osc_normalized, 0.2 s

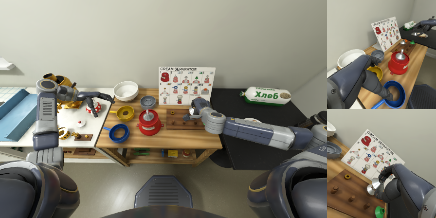R 505 -184 197, 37 -1 -93, 93 -1 37, 37, tips 15 21 124, 23 73 125, 6 72 125, -10 41 61, -21 40 55. L 488 330 230, -32 -48 -82, -83 55 0, 96, tips 15 12 123, 21 -106 124, 4 -106 125, -13 -107 122, -28 -104 102. Base. Head 0 52. Camera 108 0 711, 61 0 -79, 0 -100 0

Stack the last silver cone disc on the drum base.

[-0.008, 0.269, 0.101, 0.001, -0.019, 0.000, 0.54, 0.000, 0.000, 0.000, 0.000, 0.000, 0.000, 0.000, 0.000, 0.000, 0.000, 0.000, 0.000, 0.000, 0.000, 0.000, 0.000, 0.000, 0.000, 0.000, 0.000, 0.000, -1.00, 0.000, 0.000, 0.000, 0.000, 0.000, 0.000, 0.000, 0.000, 0.000, 0.000, 0.000, 0.000, 0.000, 0.000, 0.000, 0.000, 0.000, 0.000, 0.000, 0.000]
